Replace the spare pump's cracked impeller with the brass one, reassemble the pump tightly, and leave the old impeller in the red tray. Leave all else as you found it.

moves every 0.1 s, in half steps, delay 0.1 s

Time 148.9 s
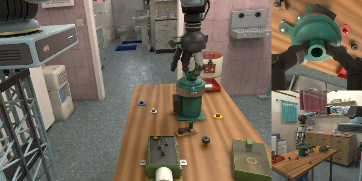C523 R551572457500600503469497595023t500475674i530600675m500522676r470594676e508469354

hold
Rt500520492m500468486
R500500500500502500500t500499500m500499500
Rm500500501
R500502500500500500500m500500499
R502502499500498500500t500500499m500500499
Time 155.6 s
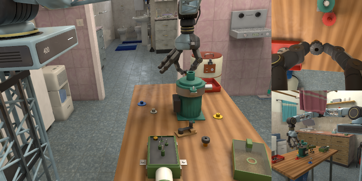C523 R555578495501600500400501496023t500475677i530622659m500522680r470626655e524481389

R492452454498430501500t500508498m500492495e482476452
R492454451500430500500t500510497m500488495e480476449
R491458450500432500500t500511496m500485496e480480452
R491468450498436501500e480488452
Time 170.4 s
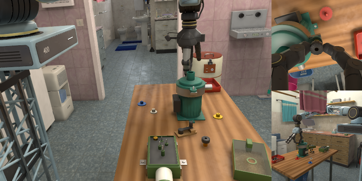C523 R553572476500600500552500585023t500475677i530626656m500522679r470626656e517468372

R500500500500582500500t500506494m500491495
R499498498500584500500t500509496m500489495e500488506
R500498500500584500500t500510499m500486495
R500498500500582500500e500488506
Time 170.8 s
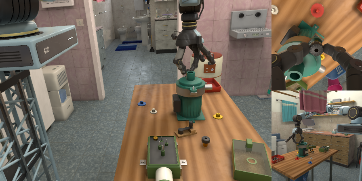C523 R553573476500600500589500546023t500475673i530626656m500521677r470626656e517466373

R500498500500582500500m500496501
R500500500500584500500m500494502e498486504
R500500500500584500500m500490502e498488504
R502500499500582500500m500486499
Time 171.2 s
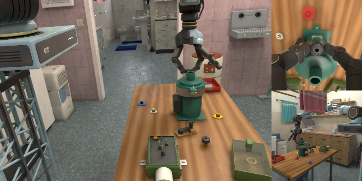C523 R552572476500600500599500485023t500477674i530626656m500523679r470626656e516462374

R502502499500582500500m500482495e499484508
R500502500500584500500m500482493e500488506
R500502500500584500500
R500502500500582500500e498482510
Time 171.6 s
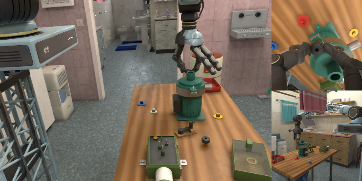C523 R553572476500600500571500430022t500476675i530626656m500521681r470626656e516459376

R500502500500582500500e498486507
R500502500500584500500
R500502500500578500500e499482511
R500500500500548500500
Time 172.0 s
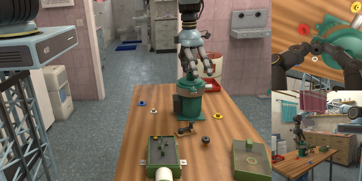C523 R553573476500600500516500401022t500476675i530626656m500521681r470626656e516454379

hold
hold
hold
Rt500504499m500498499
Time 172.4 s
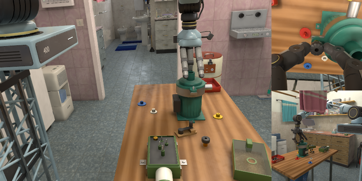C523 R553572476500600500495500400022t500476675i530626656m500521681r470626656e515453379

Rt500500499m500499500
Rt500499500m500501500
R500502500500496500500t500499500
R500500500500482500500t500499500
R500500500500466500500t500499500m500501499e502512496
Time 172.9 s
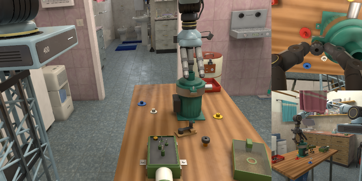C523 R553573476500600500501500400026t500475675i530626656m500524681r470626656e516453379

R500498500500446500500t500494500m500504499
R500498500500428500500t500489501i500499501m500509498r500499501e501520486
R498498501501420502500t500488501m500507498
R498500501501420502500t500494500m500503498e502524487
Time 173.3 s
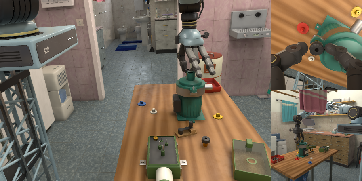C523 R553572476500600500548500412040t500466676i530626656m500530679r470625656e516457377

R500498500500420500500t500499500
R500498500500418500500t500502500m500499500e501518489
R500498500500418500500t500503500m500499500
R500498497500420500500t500504500e501516492
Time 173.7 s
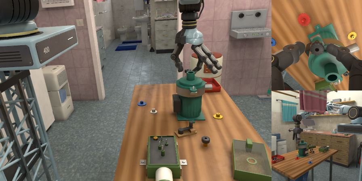C523 R553572476500600500586500449041t500465676i530625656m500530678r470625656e516460376

R500498500500420500500e502518493
R498498501500420500500e502518493
R500500500500420500500
R500498500500420500500e499514490
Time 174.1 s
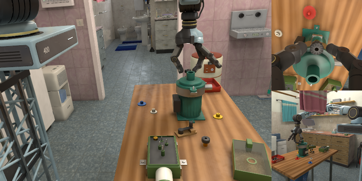C523 R553572476500600500600500507038t500468675i530625656m500529678r470625656e516463374

R500498500500418500500
R500500500500418500500e502516496
R500500500500420500500e501518492
R499500498500420500500
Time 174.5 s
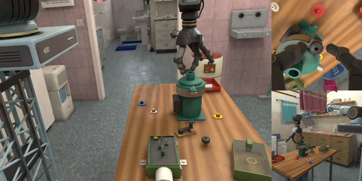C523 R553571476500600500572500569038t500469675i530625656m500529678r470625656e517467372

R499498498500420500500e500514494
R500498500500420500500
R500500500500420500500e500514494
R500500500500420500500
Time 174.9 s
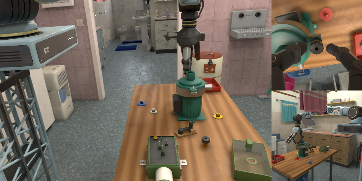C523 R553571476500600500527500596037t500469675i530625656m500529678r470625656e517469371

R500502500500418500500e502512499
R502500499500418500500e502514499
R500500500500420500500
R500500500500420500500e500510497
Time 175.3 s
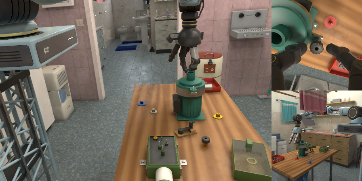C523 R553571476500600500467500594037t500469675i530625656m500529678r470625656e517472371

R498500501500420500500e502514499
R500502500500420500500e502514499
R500500500500420500500
R500500500500418500500e500510497
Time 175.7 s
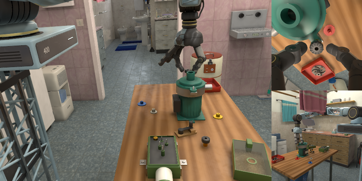C523 R553572476500600500415500553037t500469675i530625656m500529678r470625656e517474370

R500500500500418500500
R500502500500420500500e500510497
R500502500500420500500e500510497
R500502500500420500500e500512497
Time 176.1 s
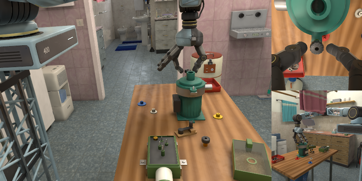C523 R553572476500600500400500494037t500469675i530625656m500529678r470625656e517476369

R500502500500420500500
R498502501500420500500e500508497
R498500501502418499500
R500502500502418499500e499508496
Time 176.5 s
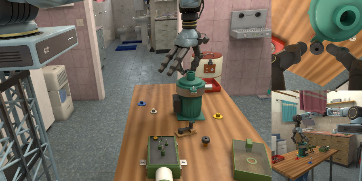C523 R552572476500600500417500444037t500469675i530625656m500529678r470625656e517477369

R502502499500420500500e501510502
R500502500500426500500e501508502
R500500500500454500500
R499500498500484500500
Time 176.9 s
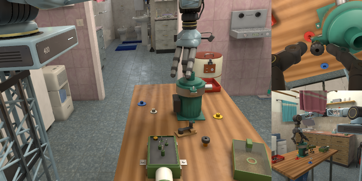C523 R553573476500600500460500408037t500469675i530625656m500529678r470625656e517479369

R500500500500498500500
hold
Rt500509501i500501499m500489500r500501499
hold
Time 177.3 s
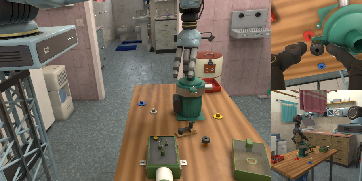C523 R553573476500600500462500407035t500470676i530625656m500528678r470625656e517479369

hold
Rt500504500m500492499
Rt500504499m500489498
Rt500506498m500485496
Rt500508497m500482494
Rt500509496m500479492
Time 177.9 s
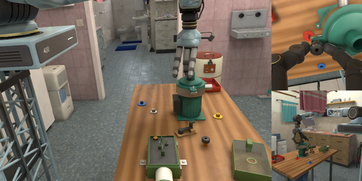C523 R553572476500600500462500407023t500475677i530626656m500522680r470626656e517479369

Rt500510495m500478491
Rt500512495m500477491
hold
hold
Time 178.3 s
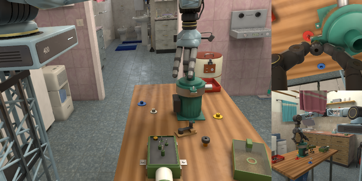C523 R553573476500600500462500407022t500476676i530626656m500521679r470626656e517479369

R498500501500534500500e500502500
R498500501500570500500e500500500
R498500501500584500500e500498500
R498500501500582500500t500503500m500496498
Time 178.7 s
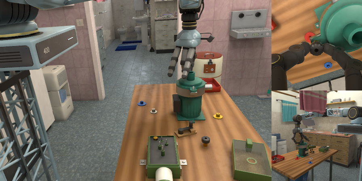C523 R553573476500600500434500425022t500476676i530626656m500521679r470626656e517479369

R498500501500582500500t500504501m500494498e499492498
R498500501500584500500t500506500m500492497e500500500
R500500500500584500500t500509499m500490496
R500500500500582500500t500511497m500487495e500490503
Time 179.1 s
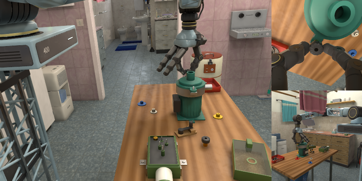C523 R552573476500600500403500478023t500475677i530626656m500521679r470626656e517477369

R498500501500582500500t500512496m500485494e499494498
R497500500500584500500e500500500
R497500500500584500500t500502498m500497499
R498500501500582500500t500503497m500494499e500490503
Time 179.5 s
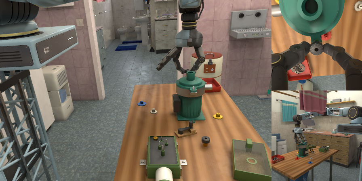C523 R553573476500600500405500532022t500476677i530626656m500521678r470626656e517476370

R498500501500582500500t500505496m500492499e501496504
R500500500500582500500t500508495m500490498
R499500498500584500500t500511495m500488497e500492503
R499500498500584500500t500513496m500487496
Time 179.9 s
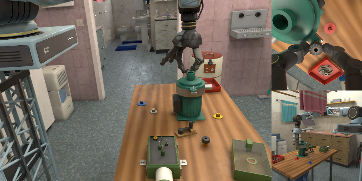C523 R552573476500600500441500581023t500474675i530626656m500520679r470626656e517474370

R500500500500582500500e501496504
R498498501500582500500
R498500501500584500500t500504501m500497498e500490503
R498500501500584500500t500506501m500496497
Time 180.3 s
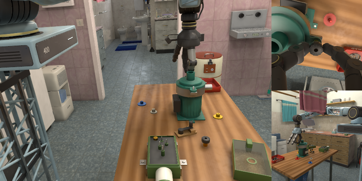C523 R553573476500600500500500600022t500475675i530626656m500520679r470626656e517472371

R498500501500582500500t500508501m500494496e500492503
R498500501500582500500t500511500m500492496
R498500501500582500500t500512498m500489496e500492503
R500500503500582500500t500513496m500486496
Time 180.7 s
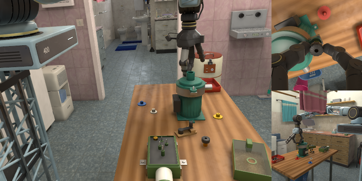C523 R552573476500600500558500581023t500476678i530626656m500522678r470626656e517469372

R501500502502584499500e498490501
R501500502502584499500
R501500502500582500500t500500496m500494500e500492503
R503500503500582500500t500500494m500490499
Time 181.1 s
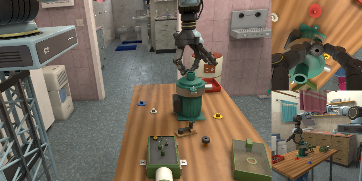C523 R552573476500600500595500531022t500477678i530626656m500522678r470626656e517467373

R501500502500584500500t500500492m500486498e500488506
R500500500500584500500t500503492m500484496
R499502498500582500500t500506495m500483494e498486504
R497500500500582500500t500509500m500482492
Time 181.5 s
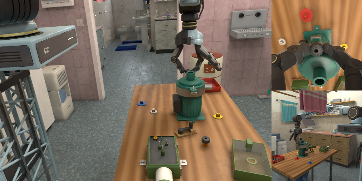C523 R553573476500600500593500462023t500474671i530626656m500520680r470626656e517463375

R497500500501582502500e498486504
R496500501501582502500e500490506
R497500500500584500500m500497498e498488504
R497502500500584500500m500495497
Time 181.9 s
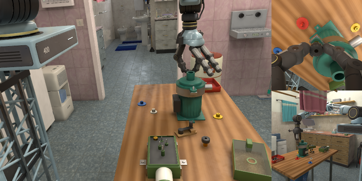C523 R553573476500600500554500416022t500475674i530626656m500521679r470626656e516460376

R497502500500582500500m500493495e498482507
R499502498500576500500m500488494
R497502497500548500500m500483493e500492506
R497500497500518500500m500479493
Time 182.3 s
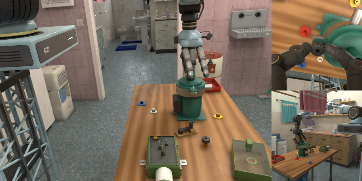C523 R553573476500600500499500400022t500477674i530626656m500523678r470626656e516456378

hold
hold
R498500501t500505498m500497500
Rt500502499m500499500
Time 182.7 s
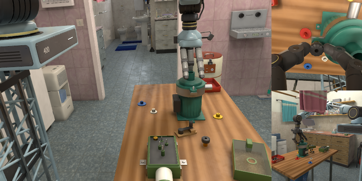C523 R553573476500600500495500400022t500476674i530626656m500521678r470626656e516456377

R498500501498496501500t500500499m500500499
R499500498498494501500t500499500m500500499
R499500498500482500500t500499500m500500499
R499500498500468500500t500499500m500500499e500508494
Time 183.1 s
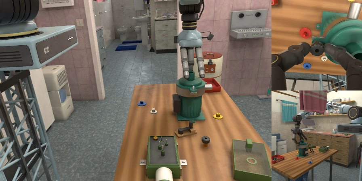C523 R553573476500600500497500400025t500475674i530626656m500524678r470626656e516456378

R500498500500446500500t500497500m500503499
R500498500500428500500t500496501m500504500e501518489
R500498500500422500500t500496500m500503500
R500498500500422500500t500497501m500503501e502520490
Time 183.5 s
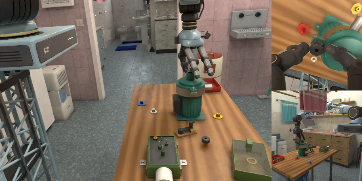C523 R553573476500600500541500409031t500472674i530626656m500526678r470626656e516459376

R500498500500420500500i500499501m500502500r500499501
R500500500500420500500t500499501e501516492
R500498500500420500500t500499501m500501500e501518492
R500498500500422500500
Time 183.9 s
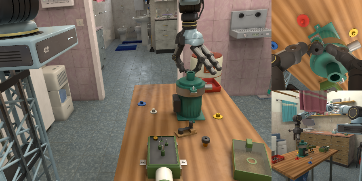C523 R553572476500600500586500448035t500470675i530626656m500528678r470625656e517463374

R500498500500422500500e501516492
R500498500500420500500
R500500497500420500500e499516490
R500498500500420500500
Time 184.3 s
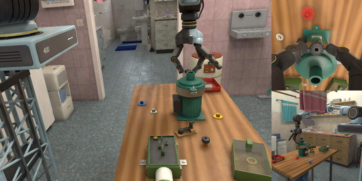C523 R553572476500600500600500498036t500469676i530625656m500529678r470625656e517465373

R500500500500420500500e500514494
R500498500500422500500
R500500500500422500500e502518496
R500500500500420500500
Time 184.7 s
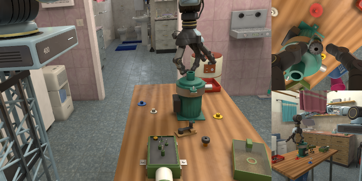C523 R553572476500600500580500561036t500469676i530625656m500529678r470625656e517469372

R500502500500420500500e500514494
R502500499500422500500
R502500499500422500500e502514499
R500500500500420500500
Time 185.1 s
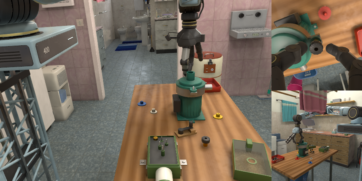C523 R553572476500600500532500595036t500469676i530625656m500529678r470625656e517471371

R499502498500420500500e502514499
R499500498500420500500
R500502500500422500500e502514499
R500500500500422500500
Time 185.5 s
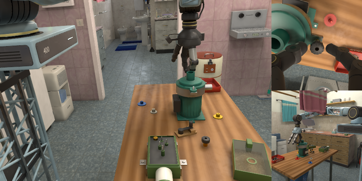C523 R553572476500600500472500596036t500469676i530625656m500529678r470625656e517473370

R500502500500420500500e500510497
R500500500500420500500e500510497
R500502500500422500500e500510497
R500502500500426500500e500510497
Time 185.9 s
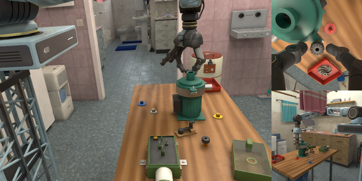C523 R553572476500600500423500564036t500469676i530625656m500529678r470625656e517475370

R500502500500454500500
R500500500499484498500
hold
hold
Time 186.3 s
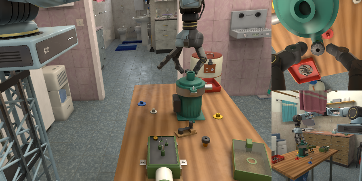C523 R553573476500600500408500539036t500469676i530625656m500529678r470625656e517476370

Rt500510500i500501499m500490500r500501499
hold
hold
Rm500491499
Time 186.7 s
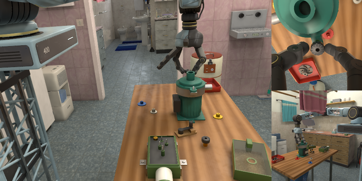C523 R553573476500600500408500540026t500475676i530626656m500524679r470626656e517476370

Rt500506500m500487498
Rt500509499m500483496
Rt500511499m500480495
Rt500513497m500477492
Rt500515495m500477491
Rt500516493
hold
